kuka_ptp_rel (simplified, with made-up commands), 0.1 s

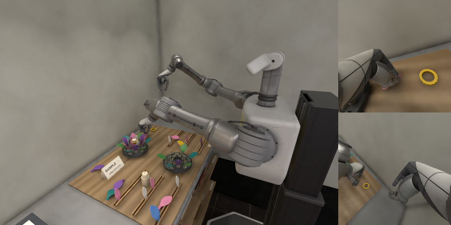R joints 69 60 -27 93 71 -94 23, 724 -341 329, -1 -1 -100, 96 27 -1, 10, tips 16 32 134, 17 68 135, 7 48 80, -11 44 71. L joints 101 2 -111 36 -94 54 -92, 781 -150 37, 10 -13 -99, -94 -34 -5, 0, tips 17 -41 133, 18 -58 135, 7 -47 74, -11 -43 66. Torso joints 628. Base. Camera 101 726 641, 44 -81 -38, -88 -47 -3

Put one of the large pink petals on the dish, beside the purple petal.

R: PTP_REL {A1 0.12, A2 -0.08, A3 -0.06, A4 -0.10, A5 -0.03, A6 -0.04, A7 0.00}
R: GRIP(9.8)
L: PTP_REL {A1 1.94, A2 0.87, A3 -0.23, A4 3.10, A5 0.49, A6 3.42, A7 2.26}
